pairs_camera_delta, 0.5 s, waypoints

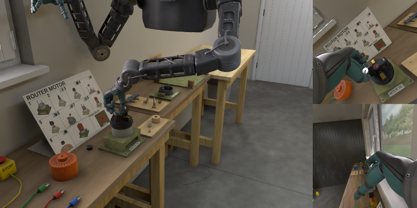R -404 -358 1134, 23 87 -44, -74 -14 -65, 96, tips 15 -12 123, 21 106 124, 4 106 125, -13 107 122. L -170 31 1240, 1 92 40, 84 21 -51, 26, tips 15 -26 125, 24 -68 125, 6 -67 125, -10 -40 66. Base. Camera 1548, -1 -92 -40

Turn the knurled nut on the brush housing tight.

R: position x=+0 y=+0 z=+0 thumb thumb_x=+0 thumb_y=+0 thumb_z=+0 | L: position x=+1 y=+0 z=+1 rotation rx=+0.0 ry=-44.0 rz=-19.3 grip=+1 thumb thumb_x=+0 thumb_y=+0 thumb_z=+0 middle middle_x=+0 middle_y=+0 middle_z=+0 ring ring_x=+0 ring_y=+0 ring_z=+0
